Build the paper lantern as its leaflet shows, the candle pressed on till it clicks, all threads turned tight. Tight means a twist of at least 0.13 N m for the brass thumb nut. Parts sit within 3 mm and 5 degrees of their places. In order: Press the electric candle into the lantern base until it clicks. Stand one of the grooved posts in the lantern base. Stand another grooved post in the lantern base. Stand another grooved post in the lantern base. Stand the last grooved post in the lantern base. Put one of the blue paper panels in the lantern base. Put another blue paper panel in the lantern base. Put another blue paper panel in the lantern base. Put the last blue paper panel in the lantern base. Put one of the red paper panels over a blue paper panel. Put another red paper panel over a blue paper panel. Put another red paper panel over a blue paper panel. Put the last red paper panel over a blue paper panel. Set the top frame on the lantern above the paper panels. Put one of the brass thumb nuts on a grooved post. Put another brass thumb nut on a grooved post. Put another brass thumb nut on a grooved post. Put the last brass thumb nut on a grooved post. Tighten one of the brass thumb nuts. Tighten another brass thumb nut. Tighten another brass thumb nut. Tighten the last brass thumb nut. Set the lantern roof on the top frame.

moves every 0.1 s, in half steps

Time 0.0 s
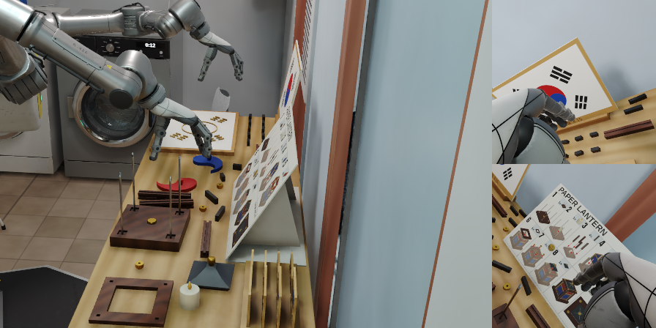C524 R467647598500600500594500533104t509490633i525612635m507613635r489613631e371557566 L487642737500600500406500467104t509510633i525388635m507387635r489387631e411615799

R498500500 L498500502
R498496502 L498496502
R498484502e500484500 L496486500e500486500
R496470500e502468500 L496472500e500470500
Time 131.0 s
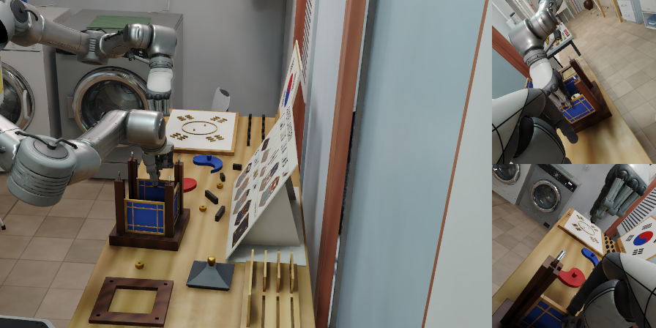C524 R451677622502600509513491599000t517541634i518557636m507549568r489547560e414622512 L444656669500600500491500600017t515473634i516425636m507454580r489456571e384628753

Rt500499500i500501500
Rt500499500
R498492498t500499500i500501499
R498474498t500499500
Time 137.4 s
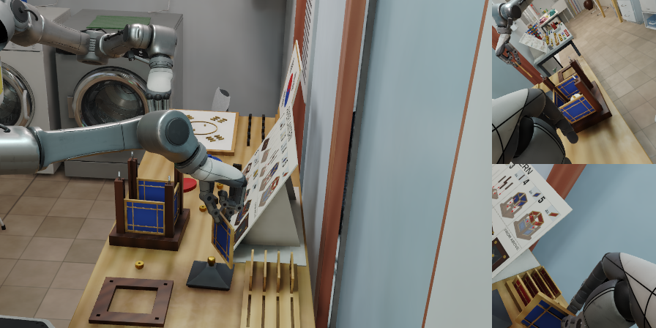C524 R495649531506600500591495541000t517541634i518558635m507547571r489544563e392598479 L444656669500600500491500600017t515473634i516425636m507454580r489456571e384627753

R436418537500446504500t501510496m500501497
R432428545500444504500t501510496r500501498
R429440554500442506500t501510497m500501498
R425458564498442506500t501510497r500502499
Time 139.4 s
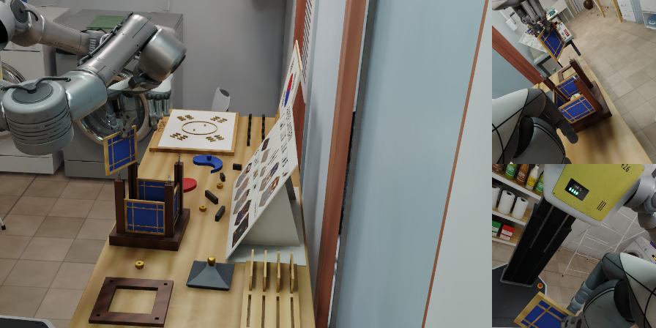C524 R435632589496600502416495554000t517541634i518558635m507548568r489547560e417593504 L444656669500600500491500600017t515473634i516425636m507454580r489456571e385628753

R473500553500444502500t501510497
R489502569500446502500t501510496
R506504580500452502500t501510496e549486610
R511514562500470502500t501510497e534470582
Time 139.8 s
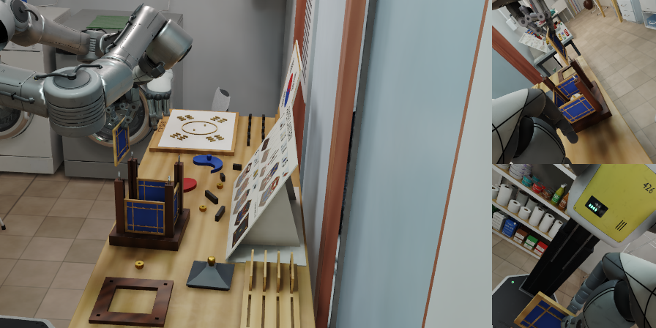C524 R433633606493600500401493513000t517541634i518558635m507548568r489547560e427593525 L444656669500600500491500600017t515473634i516425636m507454580r489456571e385627753

R508524532500486500500t501510497e516484543
R502518508t501510497
R500506500502500498500t501510497
Rt501510497
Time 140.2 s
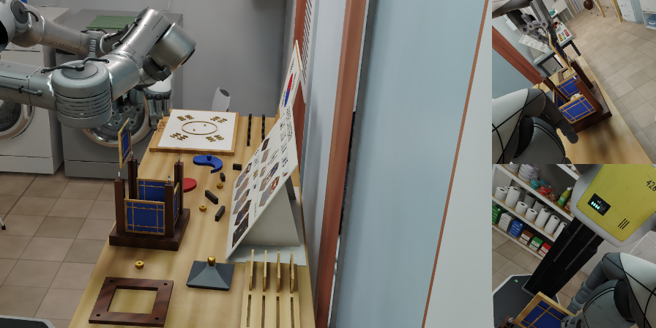C524 R434636608493600501401493509000t517541634i518558635m507548568r489547560e429591531 L444656669500600500491500600017t515473634i516425636m507454580r489456571e385628753

Rt501510497
R498504498t501510496
R498514498502504500500t501510496
R498524498504508502500t501510497
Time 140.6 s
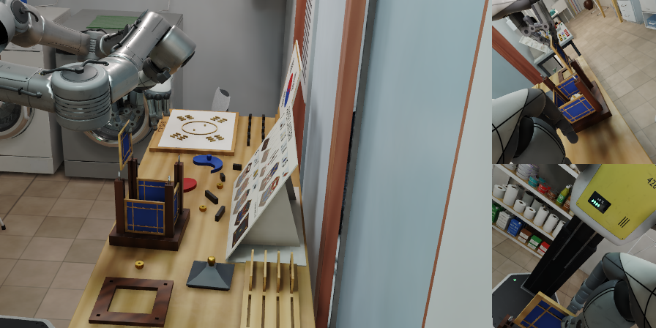C524 R434637608493600501401493511000t517541634i518558635m507548568r489547560e429592531 L444656669500600500491500600017t515473634i516425636m507454580r489456571e385628753

R500528498t501510497
R498528498t501510497
R496524500t501510497
R498516500t501510497
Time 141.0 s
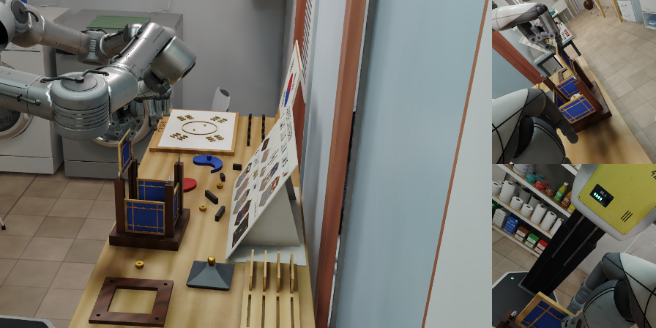C524 R434643608492600502401492513000t517541634i518558635m507548568r489547560e429596530 L444656669500600500491500600017t515473634i516425636m507454580r489456571e385628753

R498508498t501510497
Rt501510496
Rt501510496
Rt501510497
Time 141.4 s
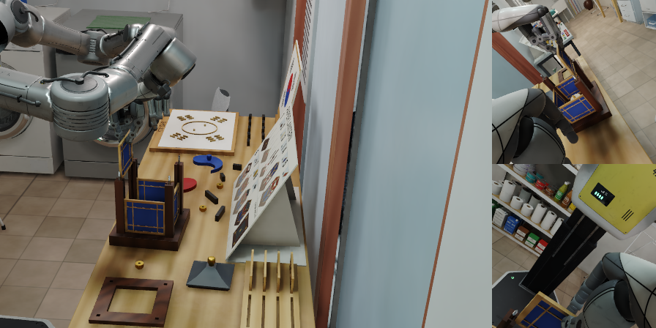C524 R434643608493600503401492513000t517541634i518558635m507548568r489547560e428597530 L444656669500600500491500600017t515473634i516425636m507454580r489456571e385628753

R498504500t501510497
R498516500t501510497
R498534498t501511497
R498552498t501510497
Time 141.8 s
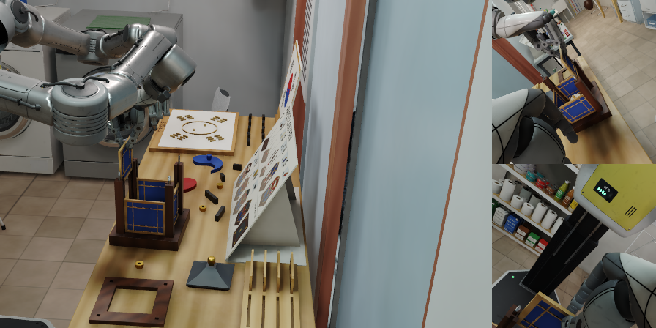C524 R434647608492600502401492513000t517541634i518558635m507548568r489547560e428599530 L444656669500600500491500600017t515473634i516425636m507454580r489456571e385628753

R498566498t501510497e494532502
R498574498t501510496
R498574498t501510496
R498574498502500500500t501510496
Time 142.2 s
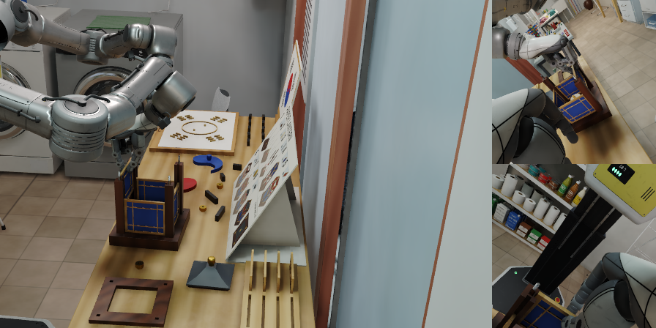C524 R434665608492600503401492513000t517541634i518558635m507548568r489547560e427608531 L444656669500600500491500600017t515473634i516425636m507454580r489456571e384628753

R498570498t501510497
R496558498t501510497
R498540500t501510497
R498528500t501510497
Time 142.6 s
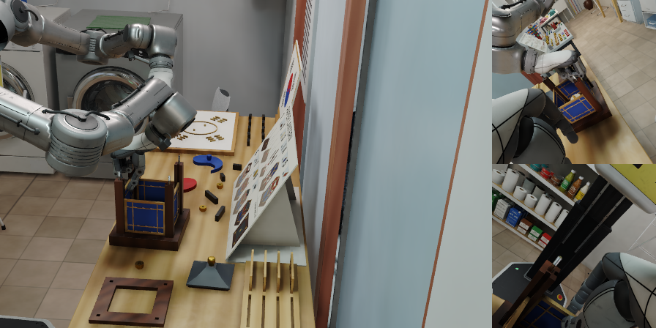C524 R434675608492600503401491513000t517541634i518558635m507548568r489547560e425616532 L444656669500600500491500600017t515473634i516425636m507454580r489456571e384627753

R498520498t501510497
R498510498t501510497
Rt501510497
Rt501510497
Rt501510497
Rt500508497i501492497
Rt500503499i500497499
R498502500t500499500i500501500
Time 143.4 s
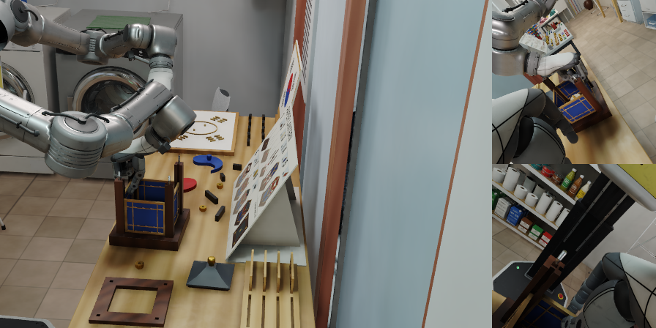C524 R434677608492600503401492513000t517541634i518558635m507548568r489547560e424617532 L444656669500600500491500600017t515473634i516425636m507454580r489456571e384628753

hold
R498498500t500499500i500501500
R498482498t500499500i500501500e506482498
R498460498t500497500i500503500
R498428498t499495500i499506500m500499503r500499503
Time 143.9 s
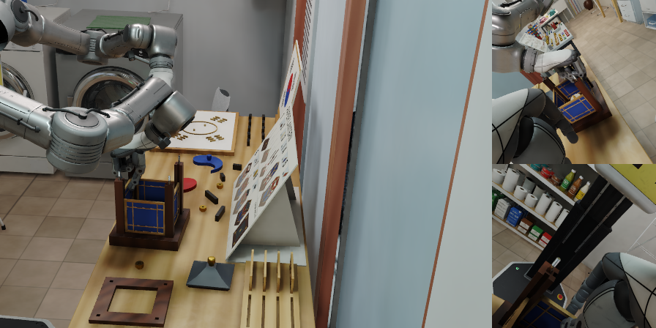C524 R434673609492600503401492513000t517539634i518560636m507548568r489547560e425614532 L444656669500600500491500600017t515473634i516425636m507454580r489456571e384628753

R500408498500504500500i499506500m500499505r500499505
R510414492500522500500t500498500m500497506r500499506
R523432483498540500500m499500507r500499506e494458456
R539456474498552500500r500499505e490464452
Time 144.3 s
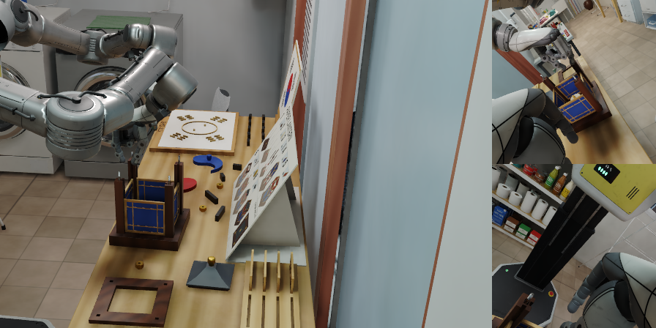C524 R437655607494600504404493528005t516535634i517566636m507546575r489545567e426604525 L444656669500600500491500600017t515473634i516425636m507454580r489456571e384628753

R552474467498558500500m500501504r500498504
R560486461498560500500
R566494457498558498500m500500502
R570500457498558498500m500500502r500500501
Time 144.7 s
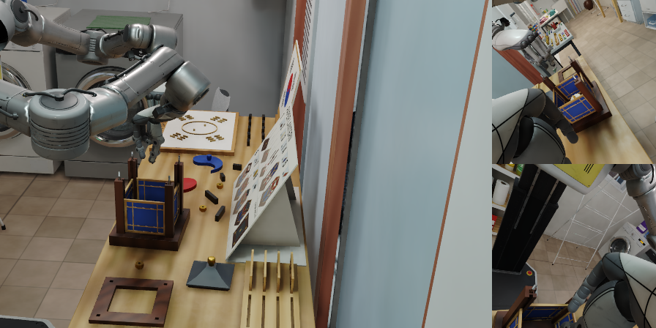C524 R448651600495600504423494563006t516535634i517566636m507547578r489543571e422600515 L444656669500600500491500600017t515473634i516425636m507454580r489456571e384628753

R572502456496560498500
R570502457496558498500e482488467
R572502454498558496500e482484467
R574502454498558496500
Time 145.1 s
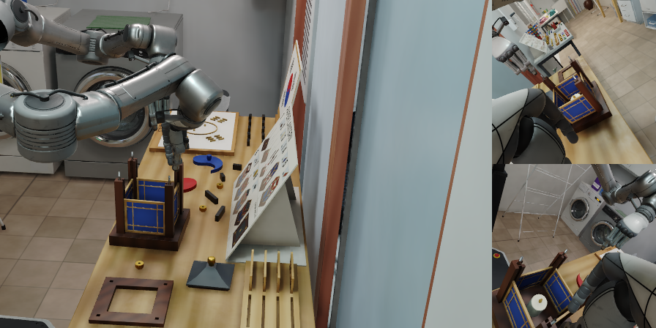C524 R467651590497600502463497593006t516535634i517566636m507547580r489544571e418598507 L444656669500600500491500600017t515473634i516425636m507454580r489456571e384628753

R574502454498558496500
R578502452496558496500
R582502450496560496500
R588502448498558496500
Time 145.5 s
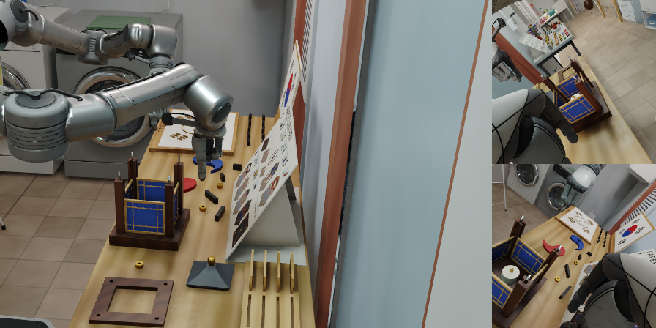C524 R485651580499600501507499600006t516535634i517566636m507547580r489544571e416596504 L444656669500600500491500600017t515473634i516425636m507454580r489456571e384628753

R589502446500556496500e504492504
R591502445500556498500e509488512
R593502445498554498500e513490521
R593502445498552496500e522496531
